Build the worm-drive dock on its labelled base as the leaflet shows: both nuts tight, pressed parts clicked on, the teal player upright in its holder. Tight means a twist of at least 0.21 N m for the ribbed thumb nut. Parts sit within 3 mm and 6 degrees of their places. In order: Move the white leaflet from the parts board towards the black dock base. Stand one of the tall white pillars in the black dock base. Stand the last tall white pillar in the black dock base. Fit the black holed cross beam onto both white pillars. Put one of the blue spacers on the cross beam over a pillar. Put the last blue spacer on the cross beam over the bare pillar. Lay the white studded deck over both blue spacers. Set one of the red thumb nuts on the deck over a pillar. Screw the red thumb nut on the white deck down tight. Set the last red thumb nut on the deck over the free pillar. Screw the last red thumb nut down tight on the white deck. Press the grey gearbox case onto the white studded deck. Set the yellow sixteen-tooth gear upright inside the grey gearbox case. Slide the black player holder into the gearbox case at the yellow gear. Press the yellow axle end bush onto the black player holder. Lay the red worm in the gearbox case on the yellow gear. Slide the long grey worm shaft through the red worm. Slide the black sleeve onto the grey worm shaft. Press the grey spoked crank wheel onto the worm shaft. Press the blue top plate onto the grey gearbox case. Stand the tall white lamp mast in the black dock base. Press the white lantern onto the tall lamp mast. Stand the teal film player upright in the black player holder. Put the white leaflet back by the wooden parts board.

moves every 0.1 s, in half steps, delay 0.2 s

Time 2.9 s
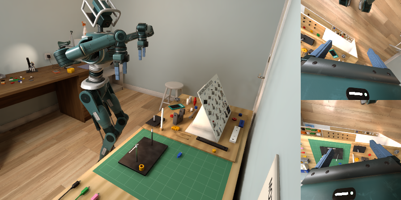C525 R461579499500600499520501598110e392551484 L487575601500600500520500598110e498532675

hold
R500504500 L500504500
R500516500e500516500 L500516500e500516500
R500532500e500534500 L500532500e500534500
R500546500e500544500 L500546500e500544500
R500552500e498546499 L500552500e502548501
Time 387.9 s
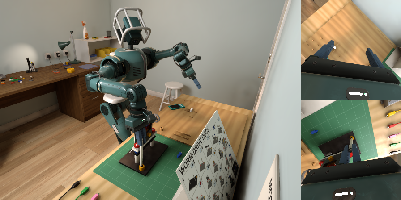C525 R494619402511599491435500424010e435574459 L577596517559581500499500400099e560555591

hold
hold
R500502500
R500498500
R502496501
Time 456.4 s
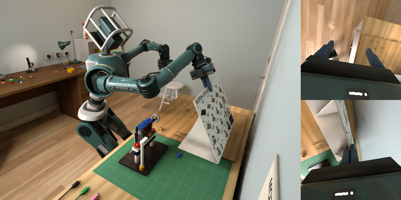C525 R577584465542587474574451454003e499570437 L536605598519594529584500446099e493558649

R526496583
R526496583
R528496583
R528496582
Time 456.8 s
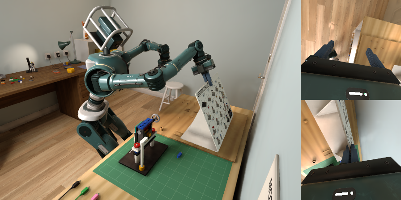C525 R583583483542587474574451454003e507567451 L536605598519594529584500446099e493558649

R527496581499498497500
R526494583
R525496580
R522506570
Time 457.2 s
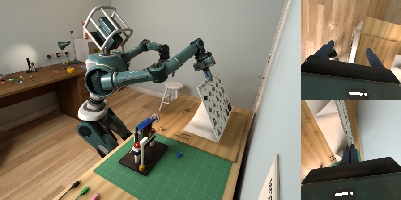C525 R589583502542587474574451455003e511564470 L536605598519594529584500446099e493558649

R517516553
R510528528
R503536508
R500538500
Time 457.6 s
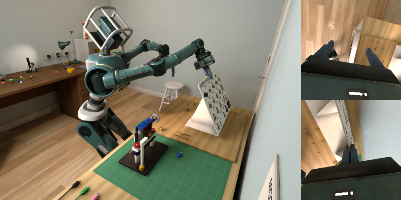C525 R593586516542587474574451455003e511562489 L536606598519594529584500446099e493558649

R500534500
R499524502
R498516499500500500500
R498508499
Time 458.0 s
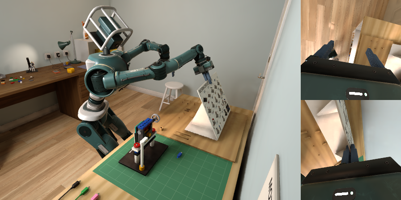C525 R594594516542587474574450455003e512567487 L536606598519594529584500446099e493558649

R500502500
hold
hold
R500500500500500500540
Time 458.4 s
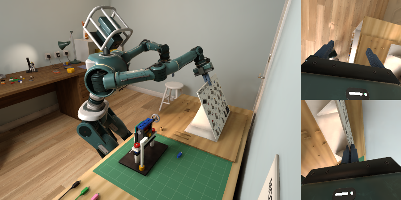C525 R594596516542587474574451455003e513568486 L536605598519594529584500446099e493558649

R500500500500500500540
R500500500500500500540
R500500500500500500537
hold
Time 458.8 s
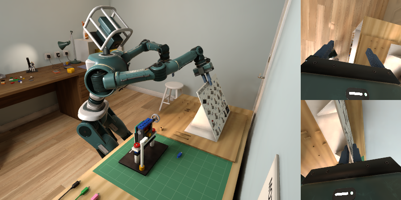C525 R594596516542587474574451455017e513568486 L536605598519594529584500446099e493558649

hold
hold
hold
hold
